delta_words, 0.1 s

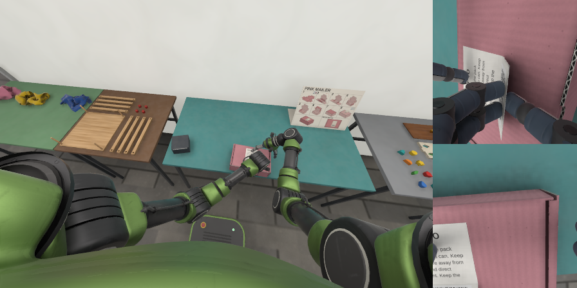R 309 829 448, -6 100 5, 98 7 -21, 126, tips 0 -75 145, 12 74 147, -12 74 147. L 218 823 383, 14 74 66, -15 67 -73, 0, tips 0 6 145, 12 -8 146, -12 -7 147. Base. Camera 1729, 0 85 53, 100 0 0

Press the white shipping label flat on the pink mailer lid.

R left 2 down 13 tipaway 0t500499500i500500500m500500500 L down 1 tipaway 0 open 1t500492497i500509496m500509496 B500500500
